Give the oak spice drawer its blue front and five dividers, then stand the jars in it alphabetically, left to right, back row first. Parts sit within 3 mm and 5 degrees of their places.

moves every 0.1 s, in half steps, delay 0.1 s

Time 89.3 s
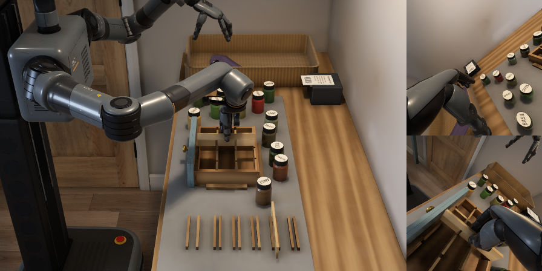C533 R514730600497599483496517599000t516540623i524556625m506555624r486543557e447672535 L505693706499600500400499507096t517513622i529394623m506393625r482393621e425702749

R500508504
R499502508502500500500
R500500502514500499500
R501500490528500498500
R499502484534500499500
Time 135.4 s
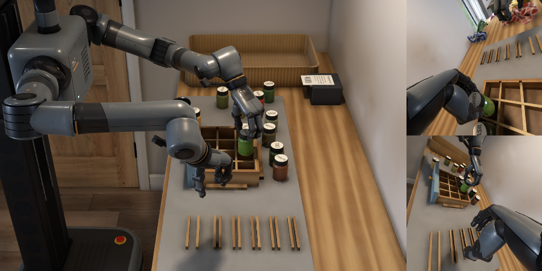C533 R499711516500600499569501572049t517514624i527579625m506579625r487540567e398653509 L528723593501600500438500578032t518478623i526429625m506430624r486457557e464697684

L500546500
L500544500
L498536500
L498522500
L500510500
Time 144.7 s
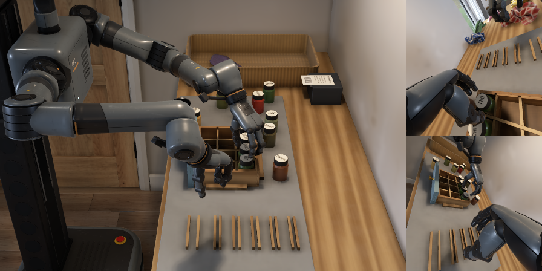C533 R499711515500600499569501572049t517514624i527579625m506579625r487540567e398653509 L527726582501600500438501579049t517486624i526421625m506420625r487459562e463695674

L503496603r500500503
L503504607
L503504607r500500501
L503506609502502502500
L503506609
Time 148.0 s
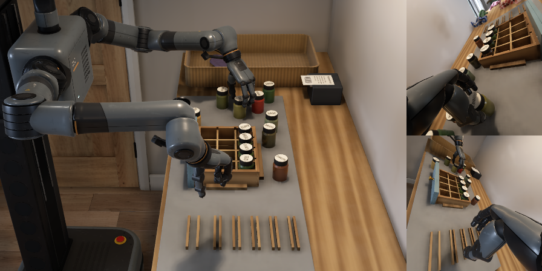C533 R499711515500600499569501572049t517514624i527579625m506579625r487540567e398653509 L528737670501600500439500580049t517486624i527421625m506420625r487460566e440706735

Lt500496500i499506500m500506500
Lt500496500i499506500m500506500
Lt500496500i499506500m500506500
Lt500499500i499507500m500506500
Lt500493499i500505499m500504499
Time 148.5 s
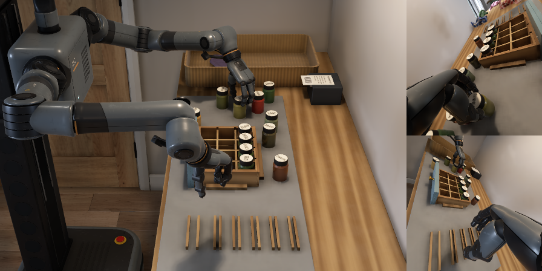C533 R499711515500600499569501572049t517514624i527579625m506579625r487540567e398653509 L528737670501600500439500580036t517481624i526429625m506429625r487460566e440706735

Lt502477495i499511497m500510496r500499498
Lt504463487i499517494m500515493r500500497
L498498500t504460485i498519493m500517492r500500497
L498484498t505460485i498521493m500519492r500500497
L497466492t505461485i498522493m500520492r500500497
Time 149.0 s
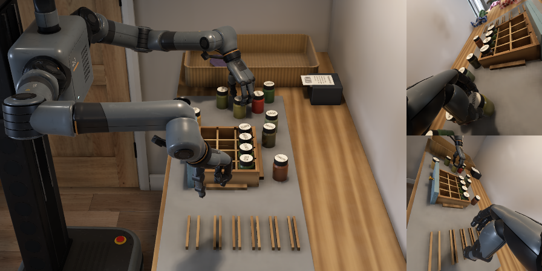C533 R499711516500600499569501572049t517514624i527579625m506579625r487540567e398653509 L528737670500600500439500579032t516478623i526430625m506430624r487460563e440706735

L491454469r500500497
L483450446r500500497
L478456426
L475466414r500499498
L474470411500498500500
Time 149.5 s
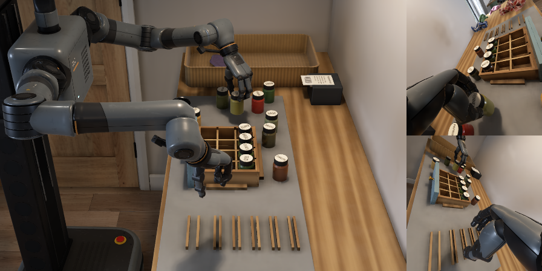C533 R499711516500600499569501572049t517514624i527579625m506579625r487540567e398653509 L524725656500600500439500579032t516478623i526430625m506430624r487460559e445704732

L474470411
L472470411r500499498
L474472411
L475478416
L476486424500498500500
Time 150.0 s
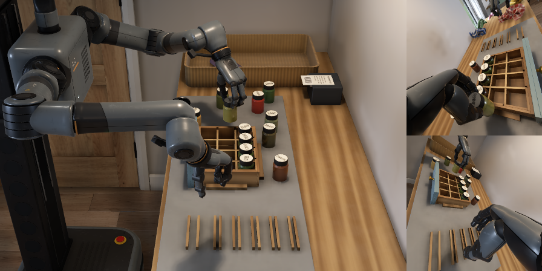C533 R499711515500600499569501572049t517514624i527579625m506579625r487540567e398653509 L517718632501600500439500579032t516478623i526430625m506430624r487458556e454703720

L484504450
L494518479
L498516496
hold
hold
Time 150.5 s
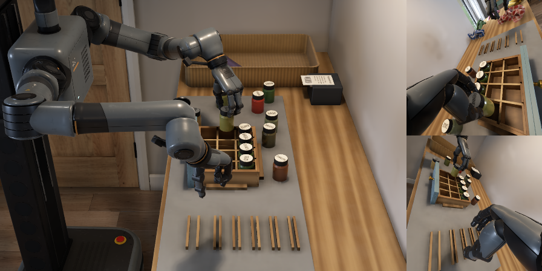C533 R499711516500600499569501572049t517514624i527579625m506579625r487540567e398653509 L514720622500600500438500578032t516478623i526430625m506430624r486458556e457704713

hold
hold
hold
hold
L498510498
L496524496502500500500
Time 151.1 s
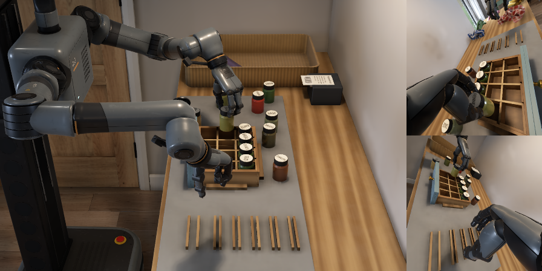C533 R499711516500600499569501572049t517514624i527579625m506579625r487540567e398653509 L514720622501600500438500578032t516478623i526430625m506430624r486458556e456704713

L496534498
L498540500
L500546500
L500546500
L498536500
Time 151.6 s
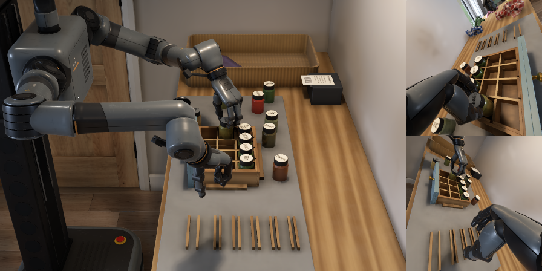C533 R499711515500600499569501572049t517514624i527579625m506579625r487540567e398653509 L514731622500600501438499578032t516478623i526430625m506430624r486458556e454708713

L500522498
L500512500
L500506500t506461485r500499500
hold
hold
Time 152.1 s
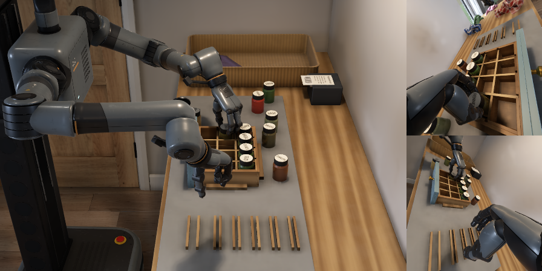C533 R499711515500600499569501572049t517514624i527579625m506579625r487540567e398653509 L514736622500600501438499578032t516478623i526430625m506430624r486457556e452710714

Lt505469490i499517495m500515494
Lt501489498i500506499m500505499
L500498502t499500500i500499500m500499500
Lt499501500i500499500m500499500
L500494500t500501500i500498500m500498500
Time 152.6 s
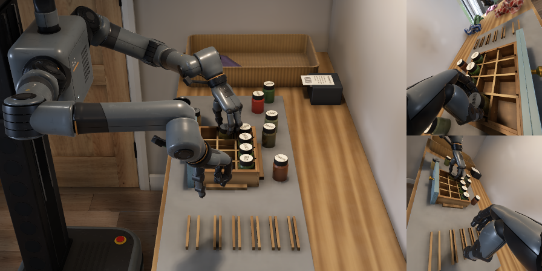C533 R499711515500600499569501572049t517514624i527579625m506579625r487540567e398653509 L514735622500600501438499578035t516480624i526428625m506429625r486457556e453710714

L500486500t500501500i500498500m500498500
L498474500t500505500i500495500m500495500r500501502
L496464502t501507500i501493500m500493500r500502505
L487450515t501504500i500495500r500503507
L473442530r500502506
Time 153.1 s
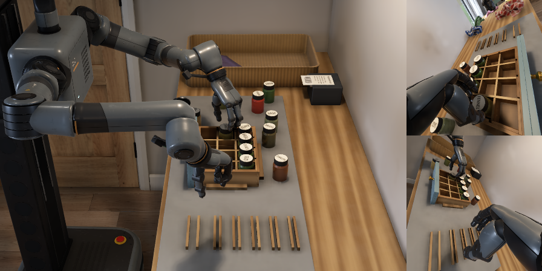C533 R499711515500600499569501572049t517514624i527579625m506579625r487540567e398653509 L513729622500600501438499578048t517486624i526422625m506422625r487459560e454708714

L455466550t500499500r500500505
L442498567500502502500
L435514575r500500502e443508577
L435516575
L438518571502502502500
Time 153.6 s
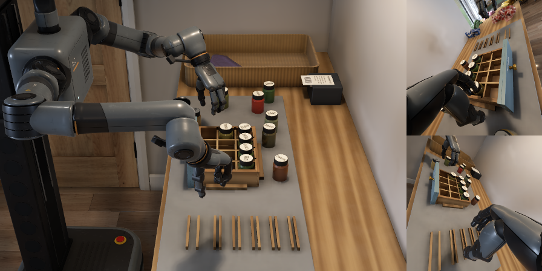C533 R499711516500600499569501572049t517514624i527579625m506579625r487540567e398653509 L499724638500600500438500579049t517486624i526421625m506421625r487460566e445708728

L442518563
L460520545
L478520526
L491514511
hold
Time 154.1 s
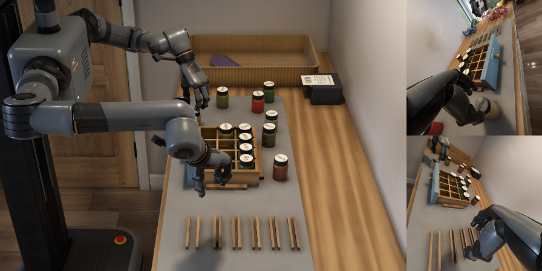C533 R499710516500600499569501572049t517514624i527579625m506579625r487540567e398653509 L488729651500600501439499579049t517486624i526421625m506421625r487460566e430708742

hold
hold
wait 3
L498514500t500502500i500498500m500498500
L498528500
L498532500
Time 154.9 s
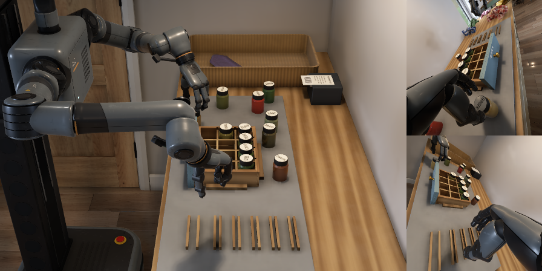C533 R499711515500600499569501572049t517514624i527579625m506579625r487540567e398653509 L488730651499600501439499579050t517486624i527420625m506420625r487460566e429709742

L500528500
L500518500
hold
hold
Lt500497500i500503500m500503500
Lt500495500i500505500m500506500
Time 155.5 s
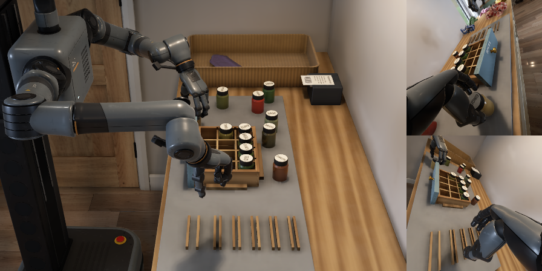C533 R499711515500600499569501572049t517514624i527579625m506579625r487540567e398653509 L488736651499600501439499579052t517488624i527419625m506419625r487460566e427711742

Lt500495500i500505500
Lt500496500i499505500m500506500
Lt500496500i499506500m500506500
Lt500496500i499506500m500506500
Lt500496500i499506500m500501500
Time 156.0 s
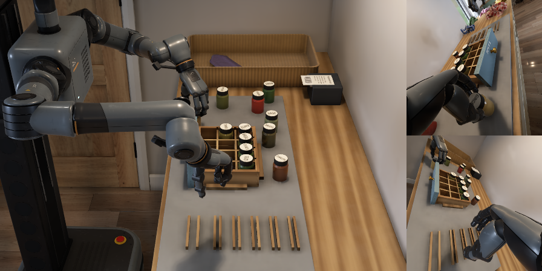C533 R499711515500600499569501572049t517514624i527579625m506579625r487540567e398653509 L488736651499600501439499579037t517481624i526428625m506428625r487460566e427711742

Lt500499499i500502499m500502499
Lt501484497i499507498m500508497r500500499
Lt503471492i499514496m500515495r500500497
L500496500t503465489i499517496m500517494
L500480500i499517495r500500497
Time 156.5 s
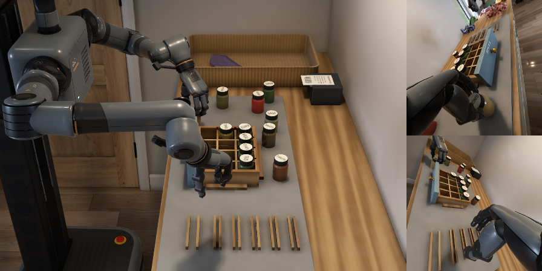C533 R499711515500600499569501572049t517514624i527579625m506579625r487540567e398653509 L488736651499600501439499579033t517479623i526430624m506430625r487460564e427711742

L500460500t504465488i499518495m500518493r500500497
L500434500t504464487i499519494m500519493r500500497
L501412494t505462486i498520494m500520492r500500497
L512408475t505461485r500500497
L526420454
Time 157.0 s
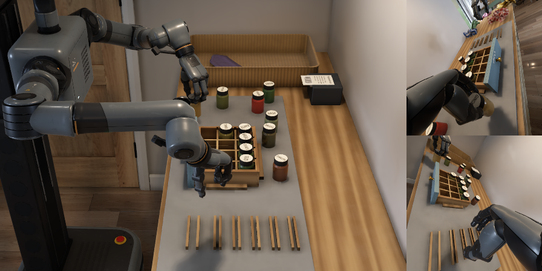C533 R499710516500600499569501572049t517514624i527579625m506579625r487540567e398653509 L488720650500600501439499579032t516478623i526431625m506430625r487460560e432706742

L540448433r500499498
L547476416
L552492410498500500500
L552498410i498521493m500521492r500499499
L552500408498498498500
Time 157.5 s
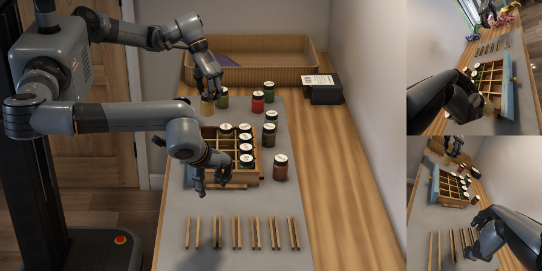C533 R499711515500600499569501572049t517514624i527579625m506579625r487540567e398653509 L501710629499600501439498579032t516478623i526431625m506430625r487459557e452701724

L552504410
L545520422
L535534439
L521540466
R500498502 L509538487
